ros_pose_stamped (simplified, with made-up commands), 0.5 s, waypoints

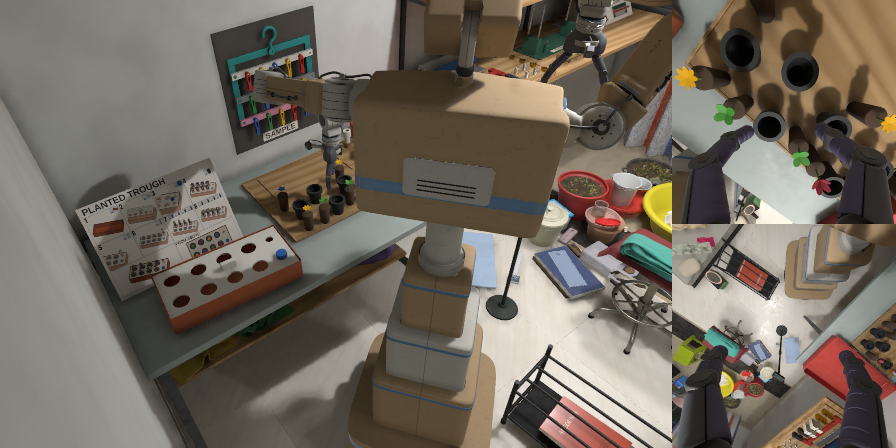R 292 -251 528, 0 0 -100, 0 100 0, 126, tips 0 -74 146, 0 74 147. L 278 420 135, -2 7 -100, 98 18 0, 70, tips 0 44 146, 0 -43 146. Base. Camera -996 -69 1127, 70 27 -66, 31 -95 -5
right_pose: {position: {x: 0.2921, y: -0.2508, z: 0.5275}, orientation: {x: 0.000, y: -1.000, z: 0.000, w: 0.001}}
right_gripper: {position: 0.1261}
right_thumb: {thumb_x: 0.0000, thumb_y: -0.0744, thumb_z: 0.1461}
right_index: {index_x: 0.0000, index_y: 0.0736, index_z: 0.1467}
left_pose: {position: {x: 0.2778, y: 0.4195, z: 0.1347}, orientation: {x: -0.638, y: -0.769, z: -0.020, w: 0.027}}
left_gripper: {position: 0.0703}
left_thumb: {thumb_x: 0.0000, thumb_y: 0.0437, thumb_z: 0.1457}
left_index: {index_x: 0.0000, index_y: -0.0432, index_z: 0.1463}
base: {forward: 0.0000, left: 0.0000, turn_left: 0.000}

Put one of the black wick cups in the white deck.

right_pose: {position: {x: 0.2922, y: -0.2510, z: 0.5275}, orientation: {x: 0.000, y: -1.000, z: -0.001, w: 0.001}}
left_pose: {position: {x: 0.3710, y: 0.4043, z: 0.1261}, orientation: {x: -0.762, y: -0.648, z: -0.002, w: -0.002}}
left_gripper: {position: 0.0707}
left_thumb: {thumb_x: 0.0000, thumb_y: 0.0438, thumb_z: 0.1456}
left_index: {index_x: 0.0000, index_y: -0.0436, index_z: 0.1464}
